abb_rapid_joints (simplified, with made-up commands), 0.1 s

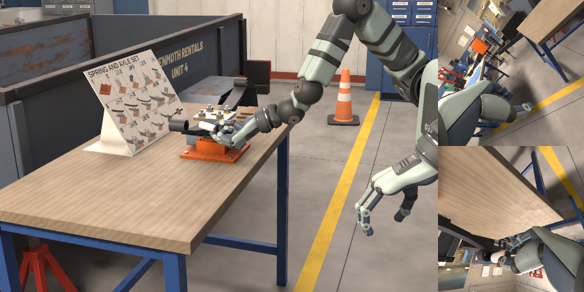R joints 140 -9 11 116 34 39 -110, 605 -236 968, 81 -57 17, 44 39 -81, 6, tips 14 26 104, 13 53 105, 6 37 56, -8 35 49. L joints 168 10 -44 116 -36 -22 -37, 433 381 998, 0 -1 -100, -97 25 0, 40, tips 37 -22 103, 17 -75 105, 6 -75 107, -11 -74 102. Torso joints 635. Base. Camera 794 1048 1388, -14 -93 -34, -99 16 -3
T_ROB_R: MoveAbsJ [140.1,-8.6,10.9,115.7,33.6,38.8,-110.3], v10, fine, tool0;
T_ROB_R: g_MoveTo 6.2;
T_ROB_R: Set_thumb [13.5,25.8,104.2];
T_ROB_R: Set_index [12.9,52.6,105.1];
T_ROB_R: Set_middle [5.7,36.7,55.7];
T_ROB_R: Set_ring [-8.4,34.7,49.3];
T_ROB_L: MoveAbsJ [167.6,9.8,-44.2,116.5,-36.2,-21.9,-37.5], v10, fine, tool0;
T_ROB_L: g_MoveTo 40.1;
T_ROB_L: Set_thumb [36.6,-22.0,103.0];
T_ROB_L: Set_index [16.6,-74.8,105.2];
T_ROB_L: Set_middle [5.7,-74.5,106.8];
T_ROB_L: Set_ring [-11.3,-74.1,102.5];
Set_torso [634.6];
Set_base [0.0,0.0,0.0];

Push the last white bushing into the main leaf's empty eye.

T_ROB_R: MoveAbsJ [137.6,-7.0,8.7,111.4,29.9,38.3,-114.6], v200, fine, tool0;
T_ROB_R: g_MoveTo 0.0;
T_ROB_R: Set_thumb [14.1,31.2,103.0];
T_ROB_R: Set_index [13.4,47.5,104.0];
T_ROB_R: Set_middle [5.7,36.6,56.4];
T_ROB_R: Set_ring [-8.3,34.7,49.2];
T_ROB_L: MoveAbsJ [167.6,9.8,-44.3,116.6,-36.2,-21.9,-37.6], v10, fine, tool0;
T_ROB_L: g_MoveTo 39.9;
T_ROB_L: Set_thumb [36.7,-21.9,102.9];
T_ROB_L: Set_index [16.2,-74.0,105.1];
T_ROB_L: Set_middle [6.0,-73.6,106.6];
T_ROB_L: Set_ring [-11.2,-74.7,102.5];
